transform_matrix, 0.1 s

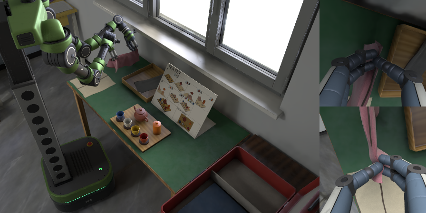R 484 294 153, 18 8 -98, 7 -100 -7, 0, tips 0 8 139, 12 18 146, -12 19 146. L 663 325 151, 22 -13 -97, 36 -91 20, 0, tips 0 8 141, 12 -1 144, -12 -2 144. Base. Camera -21 -1434 1338, 33 64 -69, 89 -46 0
right matrix: 0.982 0.065 0.176 0.484 0.052 -0.996 0.078 0.294 0.180 -0.067 -0.981 0.153; gripper: 0.000; thumb: 0.000 0.008 0.139; index: 0.012 0.018 0.146; middle: -0.012 0.019 0.146
left matrix: 0.907 0.356 0.224 0.663 0.390 -0.912 -0.129 0.325 0.159 0.205 -0.966 0.151; gripper: 0.000; thumb: 0.000 0.008 0.141; index: 0.012 -0.001 0.144; middle: -0.012 -0.002 0.144
base: 0.000 0.000 0.000

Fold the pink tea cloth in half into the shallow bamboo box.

right matrix: 0.978 0.058 0.202 0.494 0.050 -0.998 0.041 0.266 0.204 -0.030 -0.978 0.181; thumb: 0.000 0.021 0.131; index: 0.012 0.001 0.139; middle: -0.012 0.002 0.139
left matrix: 0.907 0.344 0.245 0.672 0.386 -0.910 -0.153 0.297 0.170 0.233 -0.957 0.179; thumb: 0.000 -0.008 0.133; index: 0.012 0.013 0.136; middle: -0.012 0.011 0.137
